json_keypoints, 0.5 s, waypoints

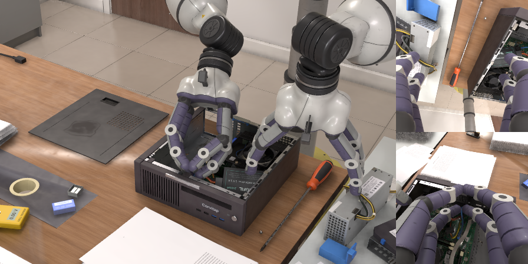R 1025 246 98, 73 32 -60, 39 -92 -1, 0, tips 29 -8 235, 29 12 235, -29 12 236, -29 -15 236. L 906 467 127, -15 -6 -99, 36 -93 0, 202, tips 29 116 235, 29 -115 234, -29 -116 235, -29 115 235. Camera 1924 924 930, -67 -50 -55, -61 79 2
{"right": {"points": [937.7, 208.2, 170.3, 1021.5, 255.4, 97.8, 1029.3, 237.0, 97.7], "thumb": [29.4, -7.6, 235.1], "index": [29.5, 12.1, 235.3], "middle": [-29.5, 11.8, 236.1], "ring": [-29.5, -15.0, 236.3]}, "left": {"points": [924.3, 474.2, 245.5, 945.8, 363.6, 127.1, 866.7, 570.8, 127.0], "thumb": [29.0, 115.6, 234.8], "index": [29.5, -115.2, 234.4], "middle": [-29.5, -115.6, 234.9], "ring": [-29.5, 115.4, 234.7]}}

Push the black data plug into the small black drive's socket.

{"right": {"points": [938.9, 215.4, 175.5, 1023.2, 262.4, 103.6, 1031.1, 244.0, 103.6], "thumb": [29.4, 5.9, 229.2], "index": [29.5, -6.8, 226.9], "middle": [-29.5, -9.2, 227.1], "ring": [-29.5, 7.3, 226.9]}, "left": {"points": [924.4, 474.3, 245.4, 945.9, 363.8, 127.1, 866.8, 570.9, 126.9], "index": [29.5, -115.1, 234.5], "middle": [-29.5, -115.7, 235.2], "ring": [-29.5, 115.0, 234.5]}}
